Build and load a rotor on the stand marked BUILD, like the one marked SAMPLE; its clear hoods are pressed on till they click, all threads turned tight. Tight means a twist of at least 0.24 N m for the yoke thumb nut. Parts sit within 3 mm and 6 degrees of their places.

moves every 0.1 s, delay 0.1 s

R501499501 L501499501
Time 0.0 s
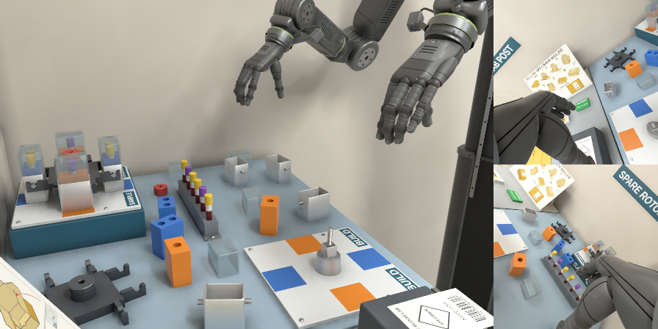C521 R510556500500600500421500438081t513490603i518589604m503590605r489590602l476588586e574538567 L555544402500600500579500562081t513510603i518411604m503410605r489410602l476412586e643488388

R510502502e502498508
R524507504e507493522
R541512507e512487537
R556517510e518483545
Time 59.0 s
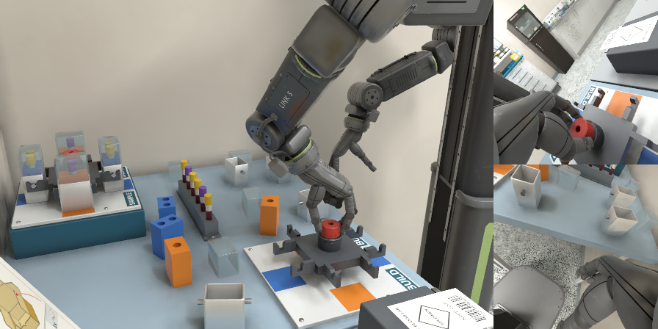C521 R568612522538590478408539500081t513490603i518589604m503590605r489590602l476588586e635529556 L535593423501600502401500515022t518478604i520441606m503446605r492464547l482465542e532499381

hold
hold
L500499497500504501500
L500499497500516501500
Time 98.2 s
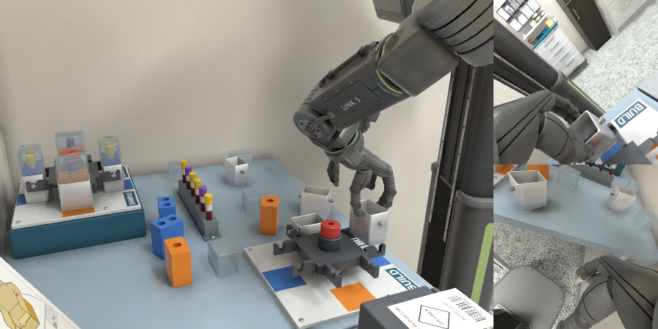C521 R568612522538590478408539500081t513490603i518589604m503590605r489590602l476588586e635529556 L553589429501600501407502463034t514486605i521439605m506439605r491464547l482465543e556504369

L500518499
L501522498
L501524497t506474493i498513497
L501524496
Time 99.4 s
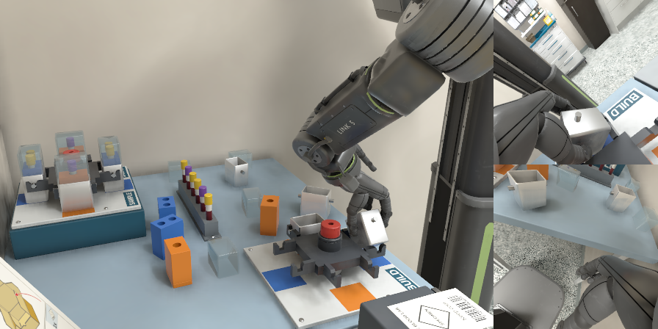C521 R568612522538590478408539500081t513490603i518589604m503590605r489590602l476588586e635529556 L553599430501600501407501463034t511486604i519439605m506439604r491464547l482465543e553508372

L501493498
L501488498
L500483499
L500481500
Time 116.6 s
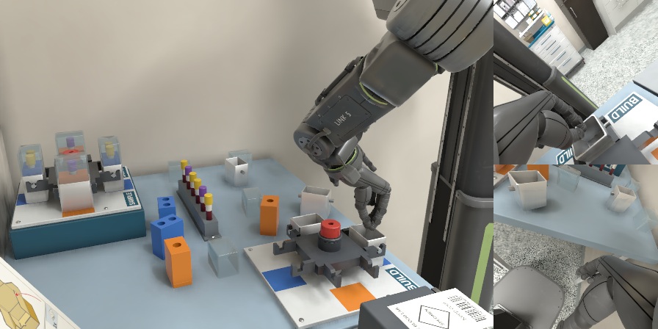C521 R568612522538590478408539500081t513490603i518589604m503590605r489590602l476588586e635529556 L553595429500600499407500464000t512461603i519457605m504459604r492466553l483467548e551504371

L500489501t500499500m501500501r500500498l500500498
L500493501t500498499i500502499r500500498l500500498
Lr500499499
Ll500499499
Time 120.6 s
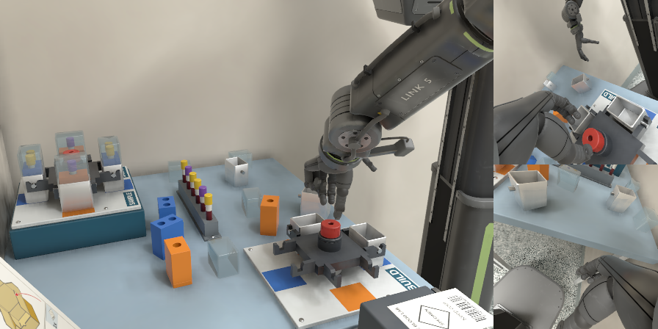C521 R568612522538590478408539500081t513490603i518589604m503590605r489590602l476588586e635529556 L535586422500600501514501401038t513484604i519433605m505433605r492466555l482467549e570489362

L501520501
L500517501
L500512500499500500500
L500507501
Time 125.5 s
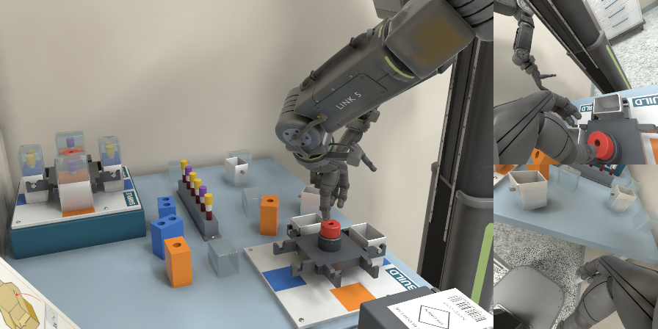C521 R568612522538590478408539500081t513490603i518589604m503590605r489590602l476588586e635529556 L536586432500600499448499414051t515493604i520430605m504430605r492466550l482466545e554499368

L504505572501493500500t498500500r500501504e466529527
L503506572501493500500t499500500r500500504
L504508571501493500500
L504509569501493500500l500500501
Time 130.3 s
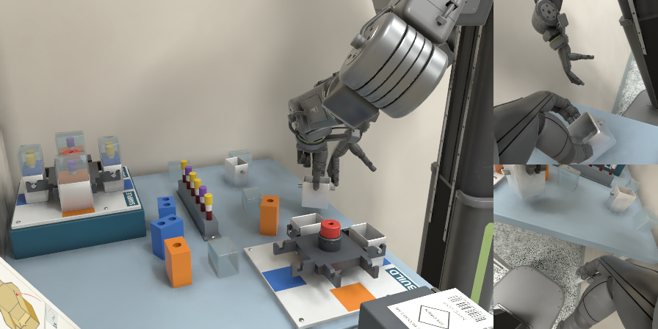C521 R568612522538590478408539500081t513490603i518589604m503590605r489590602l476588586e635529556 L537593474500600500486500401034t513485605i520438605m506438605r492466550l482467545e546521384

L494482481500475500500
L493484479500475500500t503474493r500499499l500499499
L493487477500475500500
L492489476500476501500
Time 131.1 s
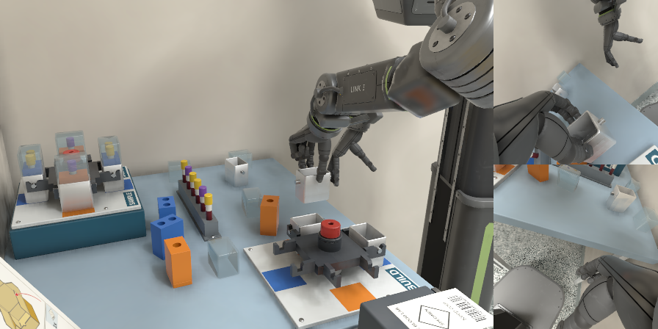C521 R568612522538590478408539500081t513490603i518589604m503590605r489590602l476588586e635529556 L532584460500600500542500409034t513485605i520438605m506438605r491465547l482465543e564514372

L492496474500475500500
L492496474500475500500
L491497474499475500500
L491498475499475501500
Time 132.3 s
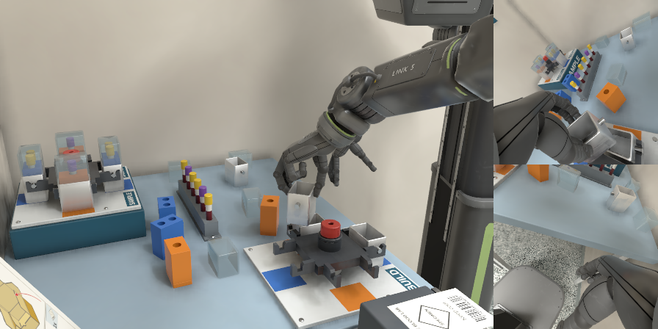C521 R568612522538590478408539500081t513490603i518589604m503590605r489590602l476588586e635529556 L523582433500600500596500473034t513485605i520438605m506438605r491464547l481465543e576505366

L491499474500475500500
L492500475500476500500
L492501475499476500500
L492504476499476500500
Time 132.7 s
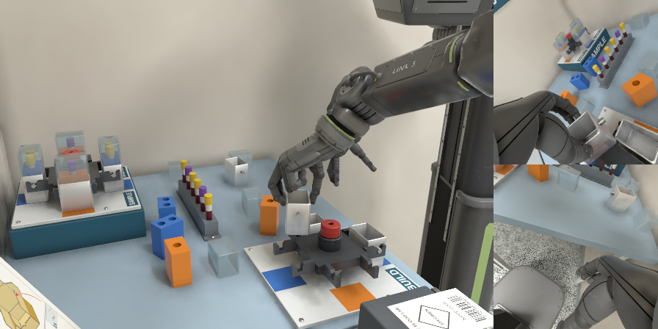C521 R568612522538590478408539500081t513490603i518589604m503590605r489590602l476588586e635529556 L521582424500600500600500501034t513485605i520438605m506438605r491464547l481465543e577504365

L492506477499476501500
L494508481500479500500
L496509487500483500500
L498508493500488500500
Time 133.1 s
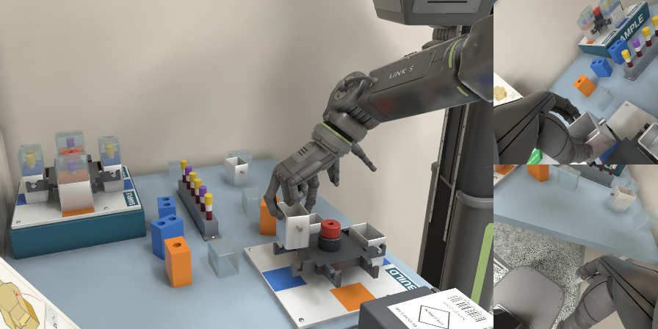C521 R568612522538590478408539500081t513490603i518589604m503590605r489590602l476588586e635529556 L518584417500600500596500527034t513485605i520438605m506438605r491464547l481465543e577507366

L499506497499492500500
hold
hold
L500500501
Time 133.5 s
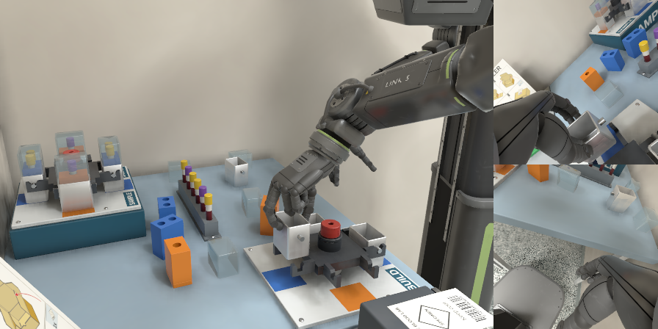C521 R568612522538590478408539500081t513490603i518589604m503590605r489590602l476588586e635529556 L518587415500600499593500536034t513485605i520438605m506438605r491464547l481465543e578509367

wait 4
L500499502
hold
hold
hold
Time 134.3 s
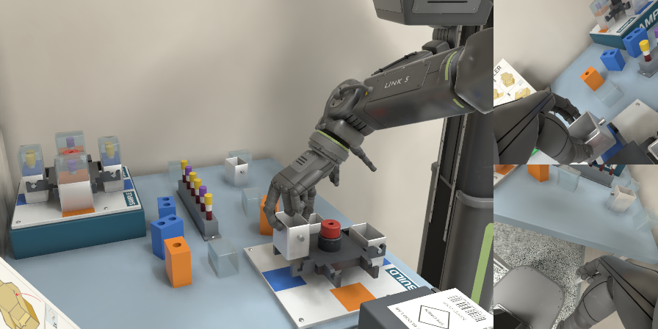C521 R568612522538590478408539500081t513490603i518589604m503590605r489590602l476588586e635529556 L518587415500600499593500536034t513485605i520438605m506438605r491464547l481465543e578509368

L499500501501500500500
hold
L499501501501501500500
L500502501
L500504501
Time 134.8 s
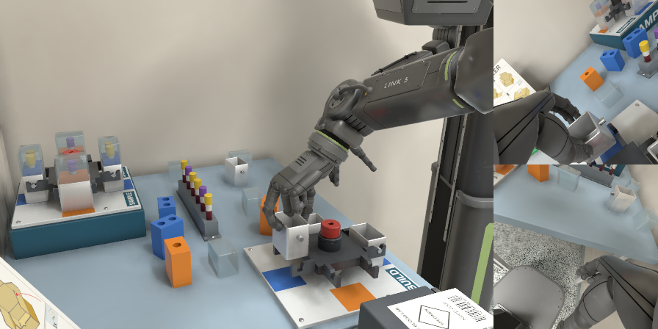C521 R568612522538590478408539500081t513490603i518589604m503590605r489590602l476588586e635529556 L517587416500600500593500536034t513485605i520438605m506438605r491464547l481465543e577509368

L500507501
L500511501t503473492m499513495r500499499
L501514501
L501517501
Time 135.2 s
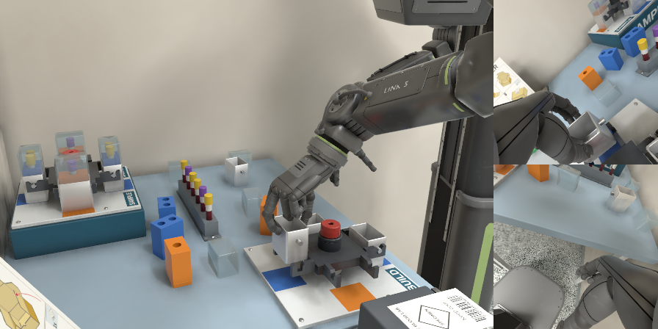C521 R568612522538590478408539500081t513490603i518589604m503590605r489590602l476588586e635529556 L517590416500600500594499535034t514485605i520438605m506438605r491464547l481465542e578511369

L500519500
L500520501
L500519500
L500516501
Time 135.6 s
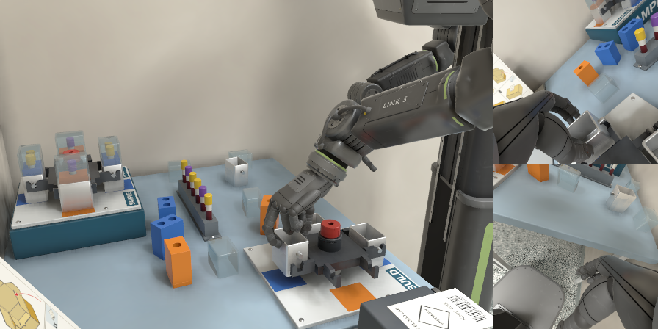C521 R568612522538590478408539500081t513490603i518589604m503590605r489590602l476588586e635529556 L517596416500600500594500535034t514485605i520438605m505438605r491464547l481465542e579516371

L500511500
L500506501
hold
hold
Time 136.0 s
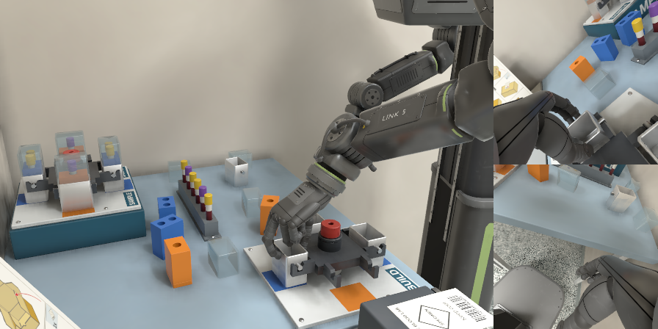C521 R568612522538590478408539500081t513490603i518589604m503590605r489590602l476588586e635529556 L517600416500600500594500535034t514485605i520438605m505438605r491464547l481465542e579517372

hold
Lt501480495i499510498m499509497
L500499501t500493499i500503499m500503499
L500498501t500501500i500499500m500499500
L500496501t500501500i500499500
L499486505500502500500t500501500i500498500m500498500
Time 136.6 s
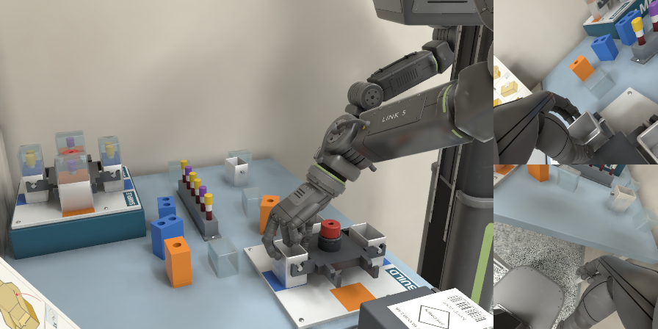C521 R568612522538590478408539500081t513490603i518589604m503590605r489590602l476588586e635529556 L517600416500600500594500535038t514487605i520437605m505437605r491464547l481465542e579517372

L498477511500506500500t500502500i500498500m500498500
L494476528500513500500t500505500i500495500m500495500r500501501l500500501e490497498
L490481545500519500500t500509500i500490500m500490500l501502502
L487488558500523500500t499512500i500486500m500486500r500502505l500501503
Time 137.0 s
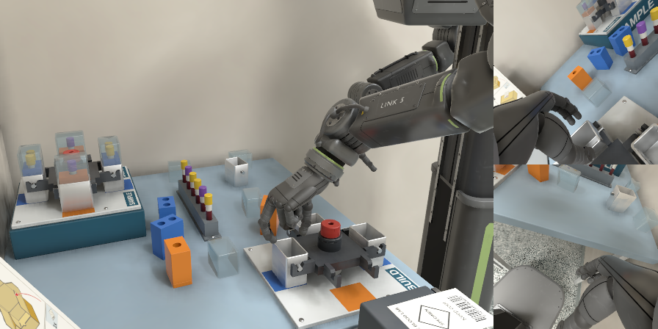C521 R568612522538590478408539500081t513490603i518589604m503590605r489590602l476588586e635529556 L516593423500600500597500524049t514492605i521431605m505431605r491465547l482466543e577517371

L485493565500524500500t499513500i499486500m500486500r500501503l501501505
L485497567500525500500t499508500r500501503
L485498567501525501500r500500504l501501503
L486498566501525501500l500501502e472526530
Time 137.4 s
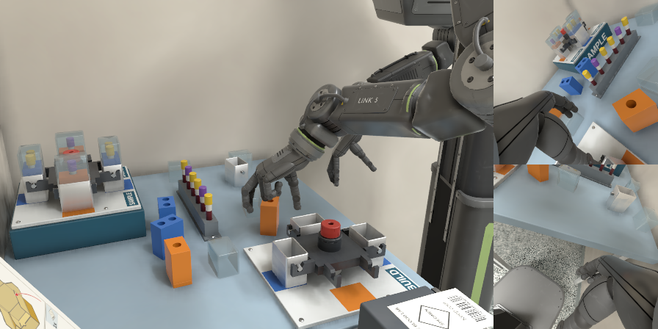C521 R568612522538590478408539500081t513490603i518589604m503590605r489590602l476588586e635529556 L511591444500600500600500496074t513504605i520417605m505418605r491466552l482467548e570527380

L486498566501525500500r500500503e468523531
L486498567500525500500l500500501e465520534
L485499567500526500500
L485499567500525500500
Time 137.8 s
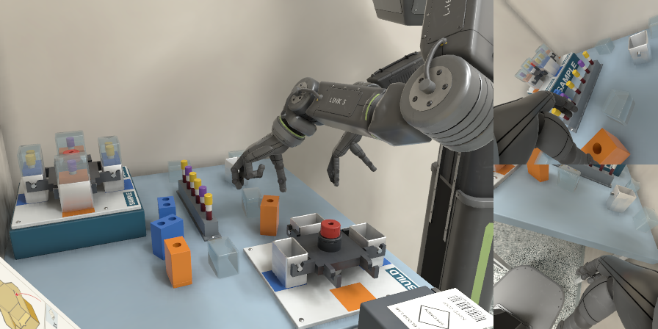C521 R568612522538590478408539500081t513490603i518589604m503590605r489590602l476588586e635529556 L506591466500600500595500468074t512504605i520417605m505417605r491466555l482467550e559534391

L485498566501525500500
L486498566501525500500
L486498566501525500500
L486498566501525500500e459500545
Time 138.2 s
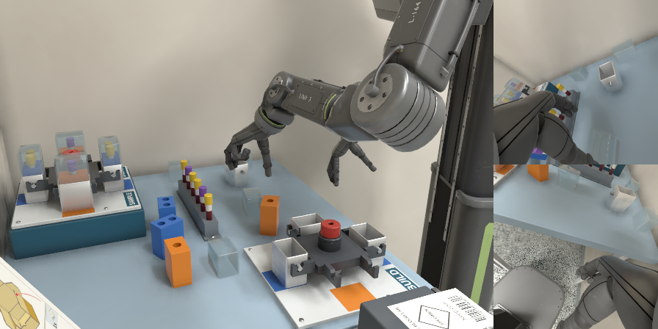C521 R568612522538590478408539500081t513490603i518589604m503590605r489590602l476588586e635529556 L501591488500600500581500442074t512504605i520417605m505417605r491466555l482467550e547538405

L486498565500525500500e459496547
L486499565500525500500e460492549
L486501563501524500500e465489551
L488505554501521500500e472489547
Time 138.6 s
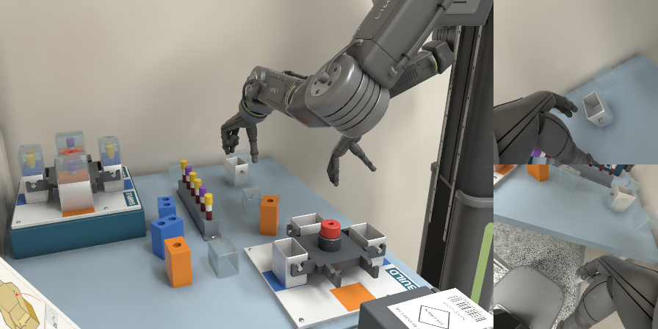C521 R568612522538590478408539500081t513490603i518589604m503590605r489590602l476588586e635529556 L496591510501600499561499421074t512504605i520417605m505417605r491466555l482467550e534536421

L491509542501517500500e480491539
L495512526501511501500e489494527
L498511513501507501500e495497515
hold
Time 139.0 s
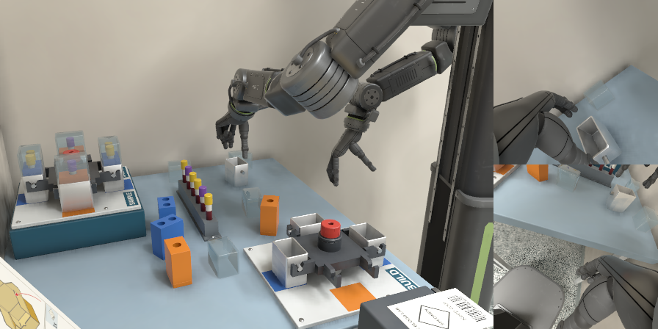C521 R568612522538590478408539500081t513490603i518589604m503590605r489590602l476588586e635529556 L494594521500600500548500412074t512504605i520417605m505417605r491466555l482467550e528534432

hold
hold
hold
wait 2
L501500499
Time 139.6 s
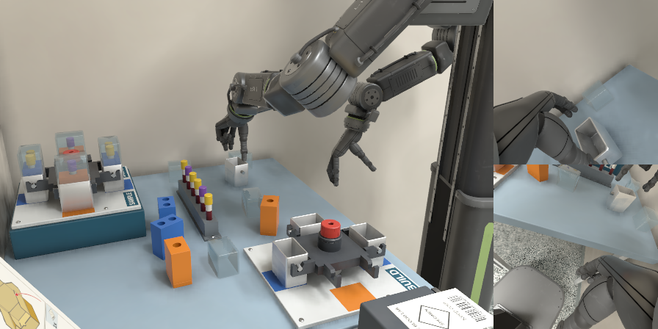C521 R568612522538590478408539500081t513490603i518589604m503590605r489590602l476588586e635529556 L494595522500600500547500412074t512504605i520417605m505417605r491466555l482467550e528534432

L501500498
hold
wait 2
L501508500t500499500i500502500m500502500
L501516500t500497501
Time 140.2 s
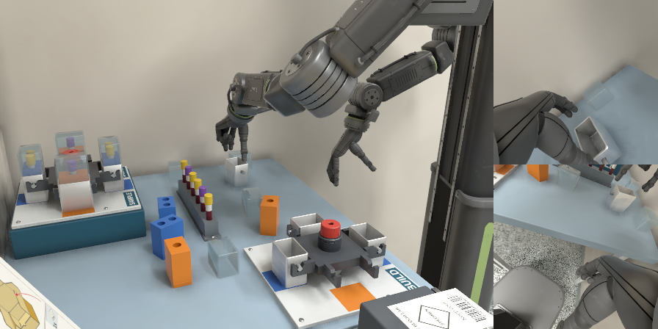C521 R568612522538590478408539500081t513490603i518589604m503590605r489590602l476588586e635529556 L494595521500600500547500412074t512504605i520417605m505417605r491466555l482467550e529534432

L501519500t500488501i500505501m500506500r500500499l500500499
L501515499499500500500t500500499i501500500m500501500r500500501l501500500
L501509499t500493501i500504501m500504500r500500499l501500499
Lt501484499i500510500m500509499r500500498l501499498
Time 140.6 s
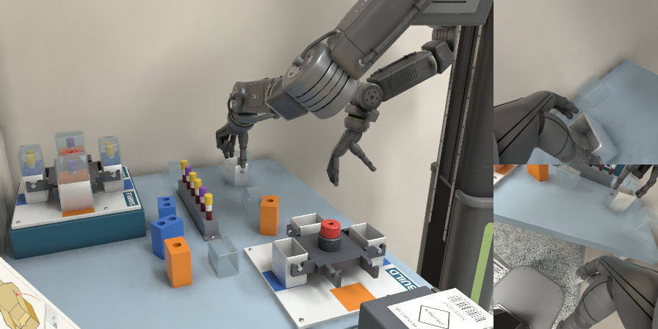C521 R568612522538590478408539500081t513490603i518589604m503590605r489590602l476588586e635529556 L494601521500600500547500412065t513498605i520420606m505421605r492466555l482467549e530535434

L501501499500500500500t500504499i500499499m500498500r500500501l500500501
hold
Lt500511498i500494499m500494500r500500502
Lt500505499
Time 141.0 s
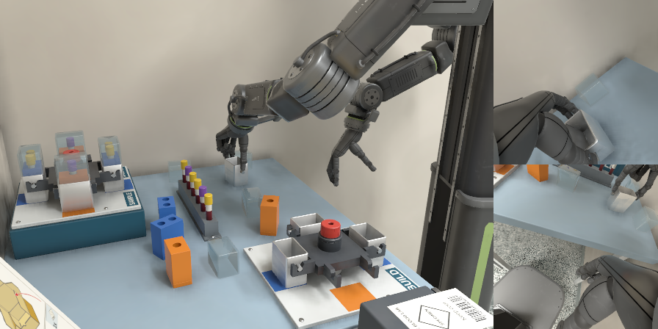C521 R568612522538590478408539500081t513490603i518589604m503590605r489590602l476588586e635529556 L494602521500600500547500412067t513500605i520421605m505420605r492466556l482467550e530535434

Lt500496500i500506500m500505500
Lt500494500i500506500m500505500
Lt500494500i500506500m500505500
Lt500495500i500506500m500505500
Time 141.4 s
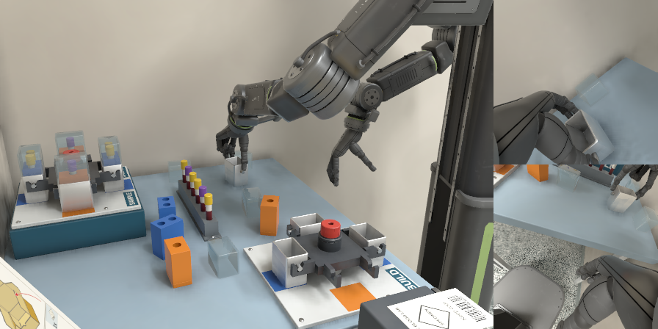C521 R568612522538590478408539500081t513490603i518589604m503590605r489590602l476588586e635529556 L494602521500600500547500412062t513498604i520424605m505423605r492466556l482467550e530535434

Lt500495500i500506500m500505500
Lt500494500i500506500m500505500
Lt500499500i500500501m500502500
Lt500490500i499505500m500504499r500500499l500500499
Lt501479498i499510499m500508498r500500497l500500498
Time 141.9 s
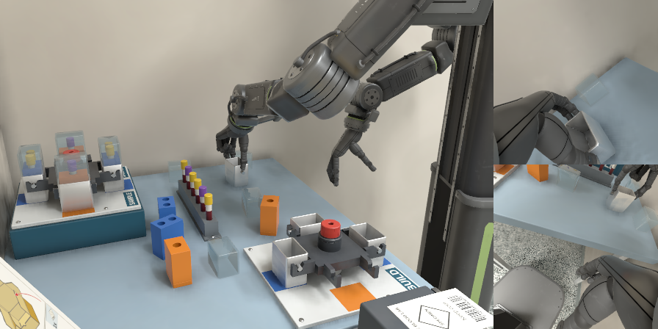C521 R568612522538590478408539500081t513490603i518589604m503590605r489590602l476588586e635529556 L494602521500600500547500412055t513496604i520428606m505428605r492466556l482467550e530535434

Lt502471496i499514499m500512498l501500498
L501492499500498500500i499514499l501499498
L502479497500495500500i499515499m500513498r500500498l501499498
L504466488500491500500r500500498
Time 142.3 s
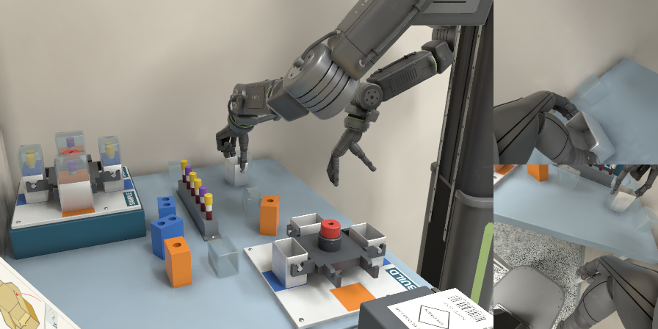C521 R568612522538590478408539500081t513490603i518589604m503590605r489590602l476588586e635529556 L494600521500600500548500413053t513494605i520429605m506428605r492466553l483467547e530535433

L509456475500487500500i499515498r500500498l500500498
L513456460500484500500
L517463448500482500500t502472495r500500498l500500498
L519472440500481500500
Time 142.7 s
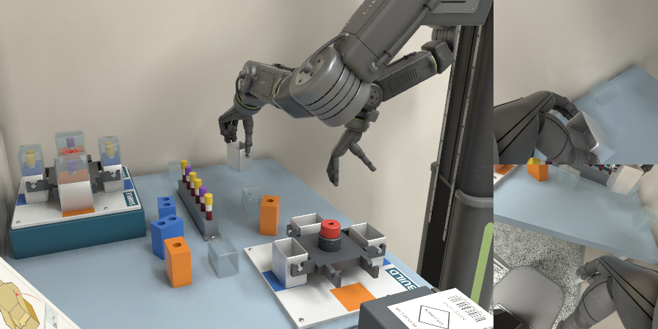C521 R568612522538590478408539500081t513490603i518589604m503590605r489590602l476588586e635529556 L497586510500600500562500422052t513494605i520429605m506429605r492466550l482467545e534536420

L520480436500481500500e528498444
L521486435500481500500r500499498l500499498e531495445
L522491434500481500500e534491446
L522493434500481500500e536488447
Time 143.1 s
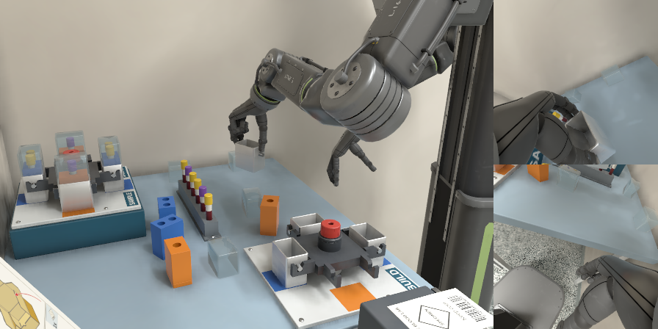C521 R568612522538590478408539500081t513490603i518589604m503590605r489590602l476588586e635529556 L504580489500600501578500437052t513494604i520429605m506429605r492465548l482466543e544535402

L522494433499481499500
L522495433499481499500r500499499l500499500
L522495433499481499500
L522495434499481500500
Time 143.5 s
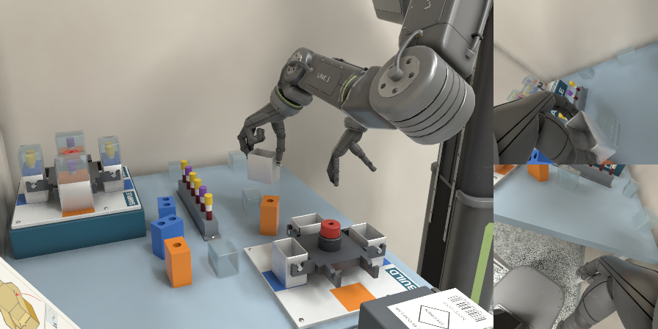C521 R568612522538590478408539500081t513490603i518589604m503590605r489590602l476588586e635529556 L511579467500600501590500455052t513494604i520429605m506429605r492464547l482465543e557529385

L522495434499481500500
L522495434500481500500
L522495434500481500500
L521495434499481500500
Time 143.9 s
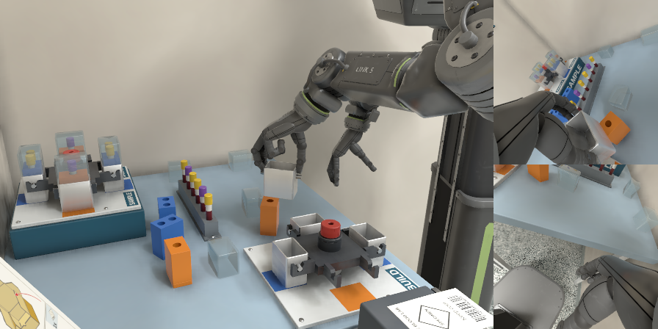C521 R568612522538590478408539500081t513490603i518589604m503590605r489590602l476588586e635529556 L518577445500600501597500476052t513494604i520429605m506429605r492464547l482465543e569515371

L521495435499481500500
L521495435499481500500
L521494435499482500500
L523494437500482499500
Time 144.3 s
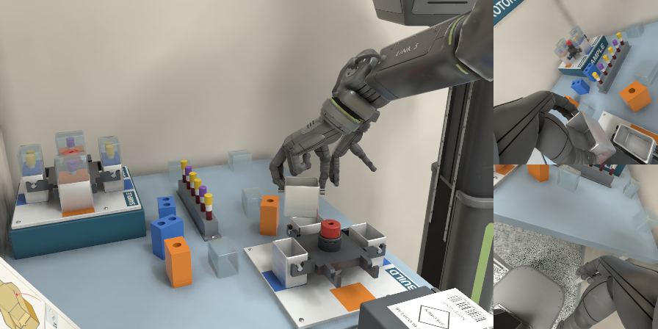C521 R568612522538590478408539500081t513490603i518589604m503590605r489590602l476588586e635529556 L525575423500600501600500498052t513494604i520429605m506429605r492464547l482465543e576494362

L528494439500481499500
L534500451500481499500
L540510468499481500500
L537521485499483500500
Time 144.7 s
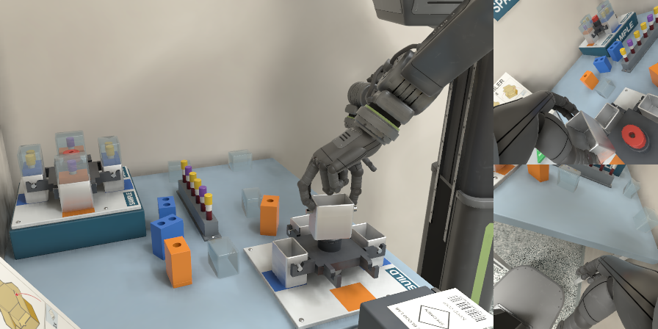C521 R568612522538590478408539500081t513490603i518589604m503590605r489590602l476588586e635529556 L537576405500600501598500522052t513494604i520429605m506429605r492464547l482465543e576478360

L526529496499486500500
L514529500499489500500
L505523501500493499500
L501514501500496499500
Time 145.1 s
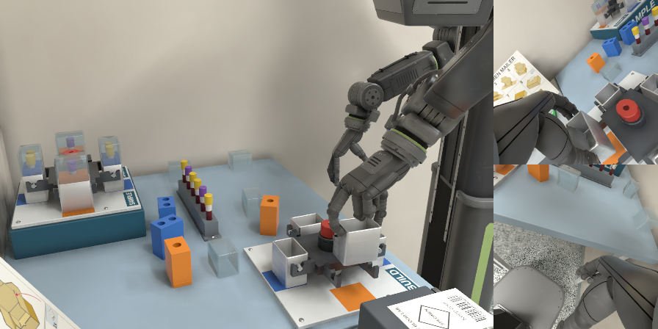C521 R568612522538590478408539500081t513490603i518589604m503590605r489590602l476588586e635529556 L542585404500600500595500533052t513494604i520429605m506429605r492464547l482465543e578487361

hold
hold
hold
hold
hold
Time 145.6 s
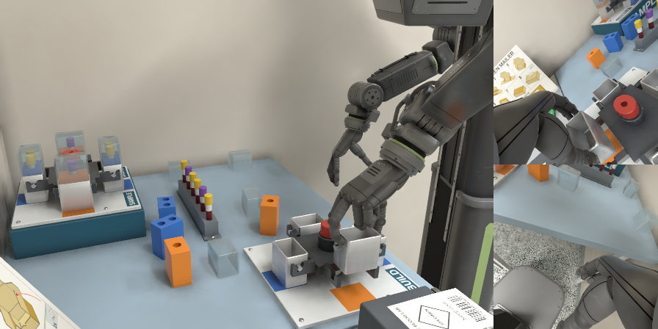C521 R568612522538590478408539500081t513490603i518589604m503590605r489590602l476588586e635529556 L542586404501600501594499534052t513494604i520429605m506429605r492464547l482465543e579489361

hold
L499499502
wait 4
L500500502499498500500
hold
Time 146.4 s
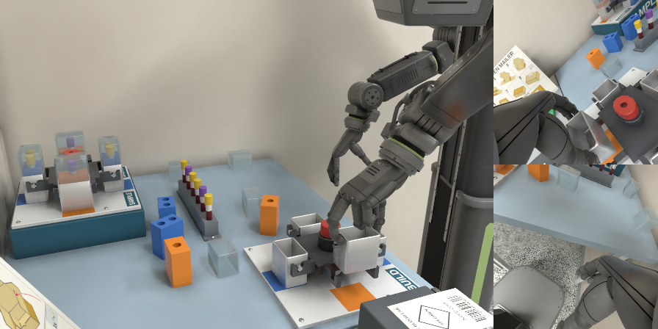C521 R568612522538590478408539500081t513490603i518589604m503590605r489590602l476588586e635529556 L542586405501600501594499534052t513494604i520429605m506429605r492464547l482465543e579489361

L500500503498497500500
hold
L499501502
L499502501t503472496m499513498
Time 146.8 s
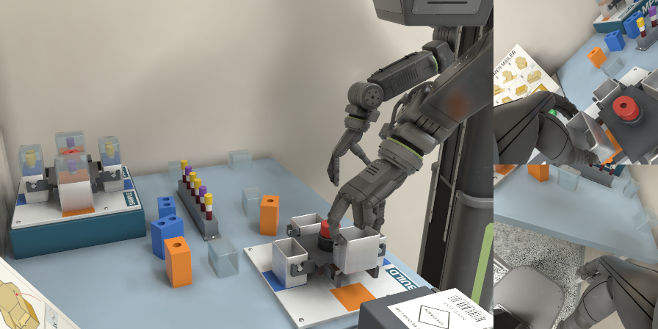C521 R568612522538590478408539500081t513490603i518589604m503590605r489590602l476588586e635529556 L542586405501600499593500537052t513494604i520429605m506429605r492464547l482465543e579491361

L500504501
L500506501
L500510501
L500513501
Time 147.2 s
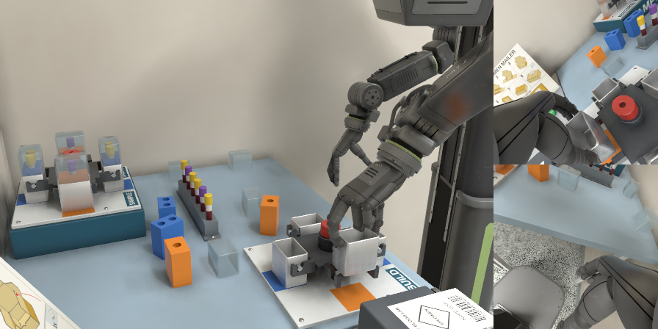C521 R568612522538590478408539500081t513490603i518589604m503590605r489590602l476588586e635529556 L542588405501600499593500537052t514494605i520429605m505429605r492464547l482465543e579493362

L500516501
L500518501
L500518501e498514504
L500518501e499514504
